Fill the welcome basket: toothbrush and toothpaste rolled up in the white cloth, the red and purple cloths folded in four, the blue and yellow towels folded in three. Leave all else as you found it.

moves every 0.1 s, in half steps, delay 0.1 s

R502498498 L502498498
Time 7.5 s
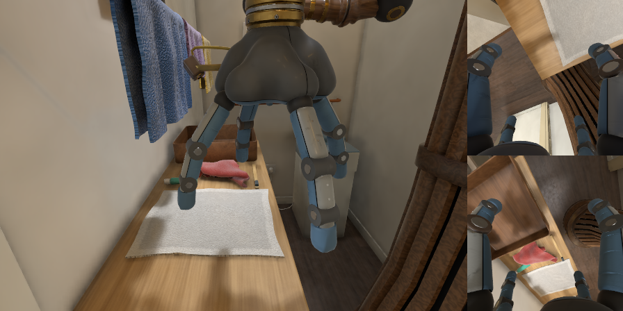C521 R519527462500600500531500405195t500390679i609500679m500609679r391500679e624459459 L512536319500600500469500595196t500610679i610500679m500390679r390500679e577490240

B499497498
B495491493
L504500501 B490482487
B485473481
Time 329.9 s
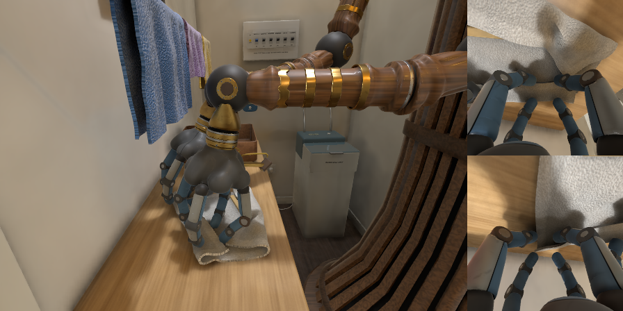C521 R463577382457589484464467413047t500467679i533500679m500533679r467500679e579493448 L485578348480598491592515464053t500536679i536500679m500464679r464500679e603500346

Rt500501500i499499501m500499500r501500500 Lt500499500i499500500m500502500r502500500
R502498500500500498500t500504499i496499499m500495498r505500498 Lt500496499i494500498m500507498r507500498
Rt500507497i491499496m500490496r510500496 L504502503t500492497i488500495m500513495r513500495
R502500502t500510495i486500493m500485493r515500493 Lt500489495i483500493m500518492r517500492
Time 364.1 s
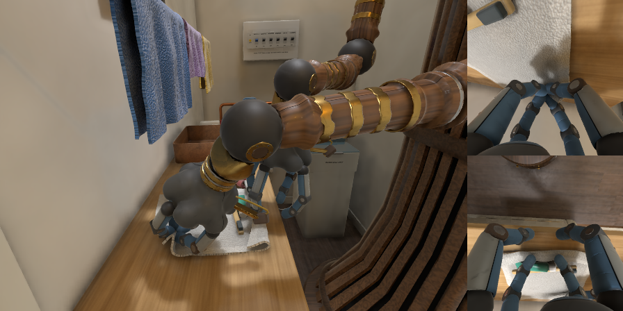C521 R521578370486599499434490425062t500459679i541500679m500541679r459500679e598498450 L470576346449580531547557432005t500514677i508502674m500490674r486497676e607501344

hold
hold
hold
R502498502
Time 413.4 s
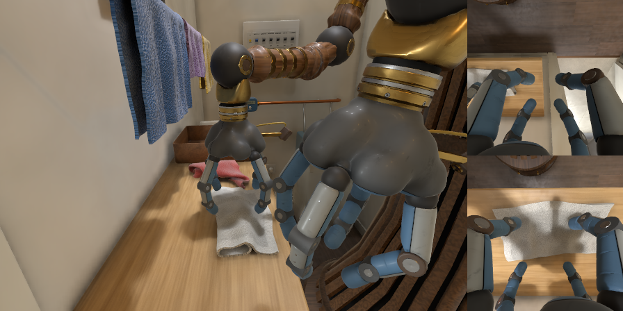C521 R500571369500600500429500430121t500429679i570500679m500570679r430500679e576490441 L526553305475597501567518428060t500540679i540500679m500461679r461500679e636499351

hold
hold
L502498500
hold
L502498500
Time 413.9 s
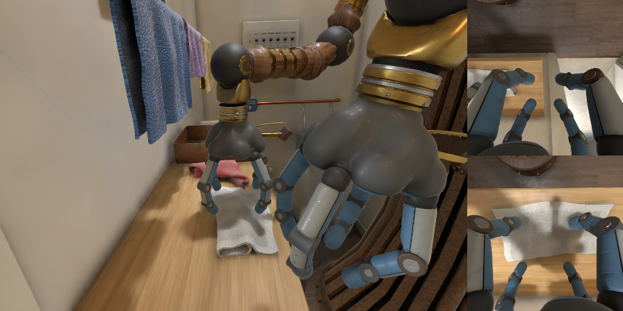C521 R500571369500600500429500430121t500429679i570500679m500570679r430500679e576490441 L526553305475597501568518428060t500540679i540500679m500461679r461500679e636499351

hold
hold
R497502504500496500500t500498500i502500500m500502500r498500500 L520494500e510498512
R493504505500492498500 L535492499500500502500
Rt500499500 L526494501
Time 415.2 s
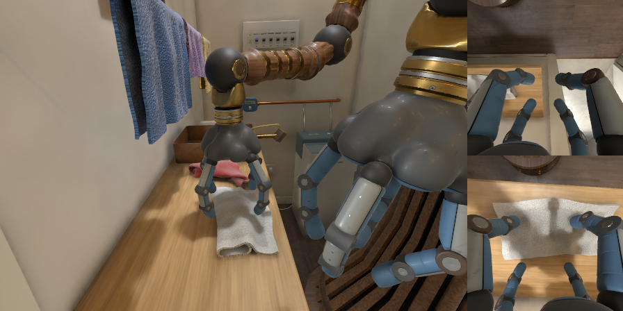C521 R498573370502600500435502424127t500427679i573500679m500573679r427500679e573488440 L537551304474596500567519428060t500540679i540500679m500461679r461500679e650496351

R500514502500498498500 L557492499499500504500e564478499
R500518502 L557494499499500504500e564476499
R502518502 L555496503501500504500e565472491
R502516502498500498500 L549494502501500504500e559472491
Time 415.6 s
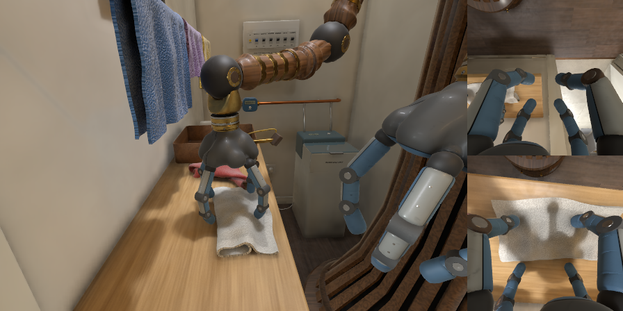C521 R497577371504600501436503423129t500425679i574500679m500574679r426500679e571487439 L550549304471596500567520428060t500540679i540500679m500461679r461500679e666490350

R504512503 L538496502
R504506501t500501500i499500500r501500500 L522498502
R508504502500502500500 L510500502
R514502501500504500500m500499500
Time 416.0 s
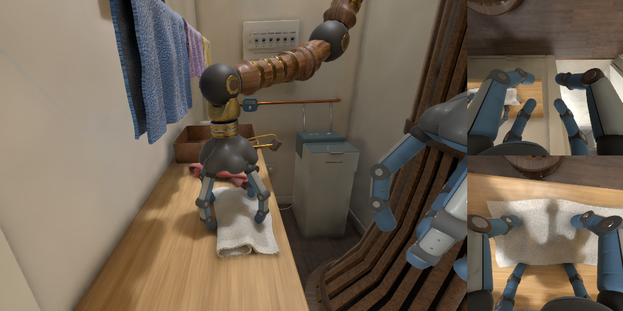C521 R498579370505600500436503423129t500426679i574500679m500574679r425500679e571487438 L556549304469595500566522428060t500540679i540500679m500461679r461500679e671487350

R522500500500504500500t500502500i497500500m500497500r503500500
R529500500500504500500t500501500i500500499m500500499r500500499
R531500500498506500500t500502500i497500500m500498500r503500500
R529500500498506500500t500501500i500499500m500500499r501500500
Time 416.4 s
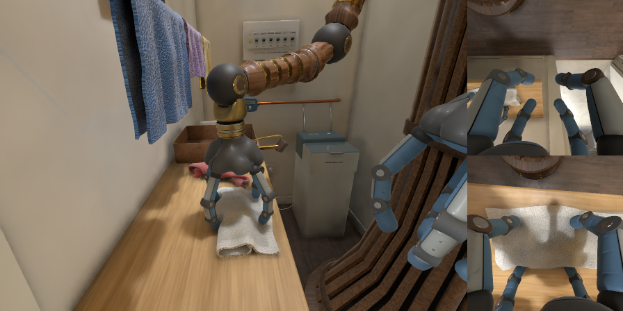C521 R503580370505600500433503426126t500427679i573500679m500573679r426500679e575489440 L556549304469595500566522429060t500540679i540500679m500461679r461500679e671487350

R529500500500504500500m499500500r502500500
R529500500500504500500i501500500m500501500 L502498502
R531500500500504498500 L502498502
R531500498500504498500i500501500m501499500r502499500
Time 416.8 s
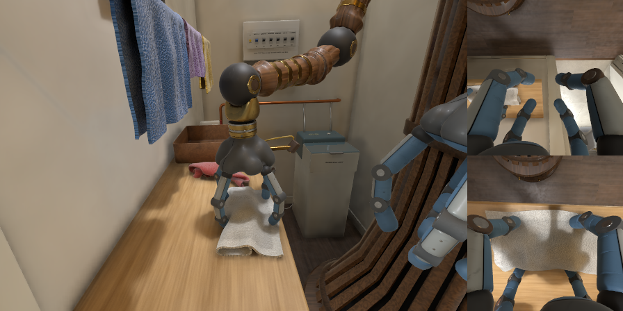C521 R508580370504600500431503428125t500428679i572500679m499573679r427501679e579492441 L556549304470595500567522429060t500540679i540500679m500461679r461500679e671487350

R531500500498504500500
R531500500498504500500
R526500501
R522500500
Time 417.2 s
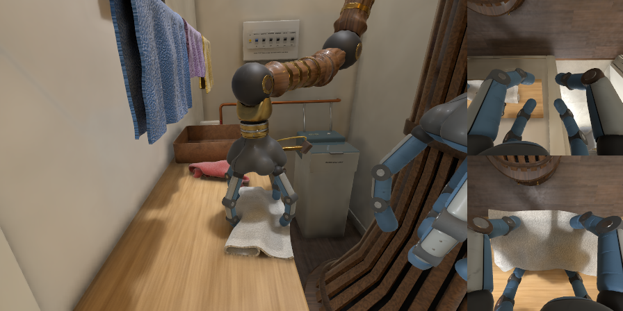C521 R515580369504600500429503430125t500428679i572500679m500572679r428500679e584493443 L556549304470595500566522428060t500540679i540500679m500461679r461500679e671487350

R522502500500500500500r502500501
R520502502499500504500
R518502502499500506500
R518504502498500508500r502499500
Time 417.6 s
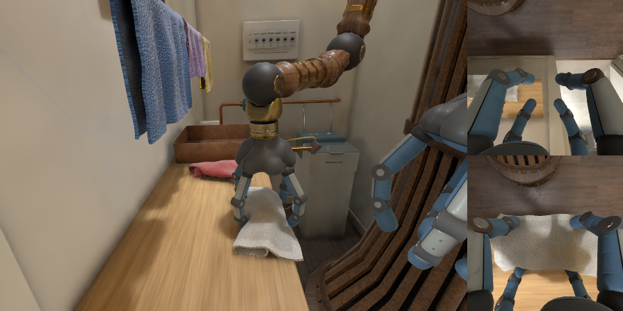C521 R518580369502600500429502430125t500428679i572500679m500572679r428501679e588495445 L556549304470595500566522428060t500540679i540500679m500461679r461500679e671487350

R516504501498500508500
R512504502500500508500
R508504502
hold
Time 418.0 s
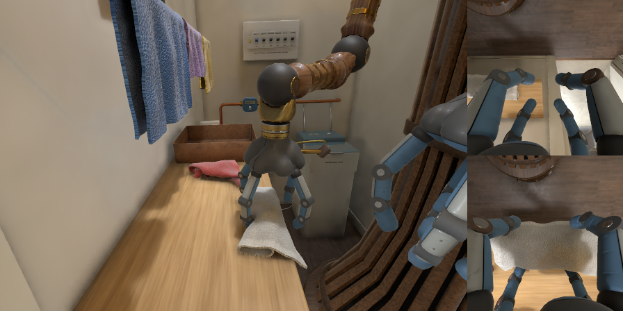C521 R521581369496600500429497430125t500428679i572500679m500572679r428500679e592496447 L556549304469595500566522428060t500540679i540500679m500461679r461500679e671487350

hold
hold
Rr501499500
hold
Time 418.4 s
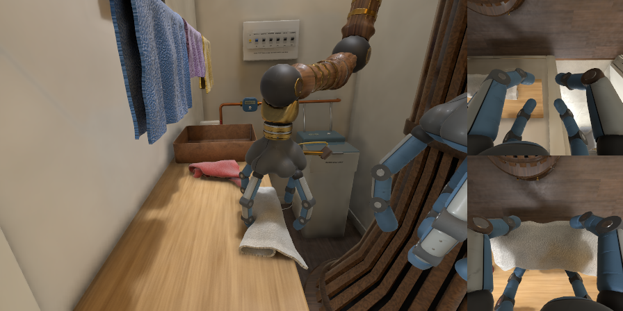C521 R521581369496600501429497430125t500428679i572500679m500572679r428500679e592496447 L556549304470595500567522428060t500540679i540500679m500461679r461500679e671487350

L503498505
hold
hold
Rt500501500i499500500m500499500r502499500
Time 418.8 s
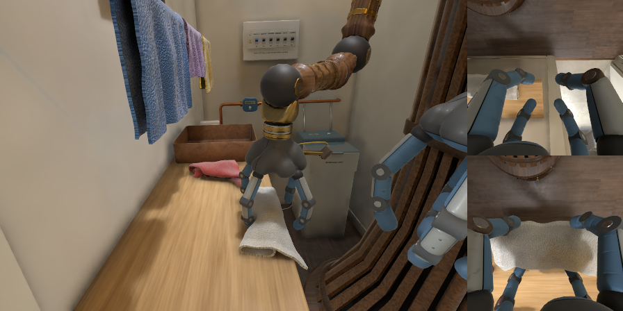C521 R521581369496600500429497430125t500428679i572500679m500572679r428500679e592496447 L556549304470595500567522429060t500540679i540500679m500461679r461500679e671487350

R502500502498502500500t500502500i497500500m500497500r503500500
R502500502498502502500t500506499i492500499m500491499r509500499
Rt500504500i496500500m500495500r505500500
R502500500500500502500t500501500i499500500m500499500r501500500
R502500500t500504500i495500500m500495500r505500500
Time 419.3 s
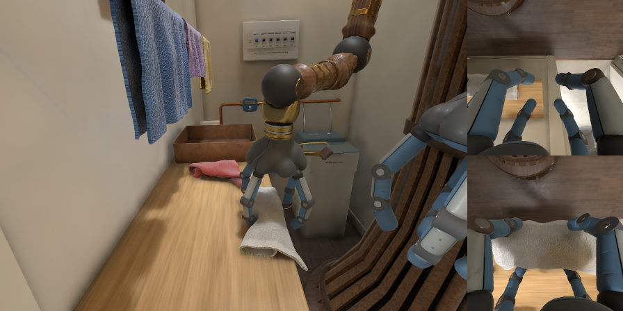C521 R521581369494600500428496430115t500432679i567500679m500567678r432500678e592497447 L556549304470595500566522428060t500540679i540500679m500461679r461500679e671487350

R502500502500500502500t500502500i498500500m500498500r502500500
R502500502t500505500i495500500m500495500r505500500
Rt500505500i496500500m500496500r505500500
R504500503500500502500t500505500i495500500m500495500
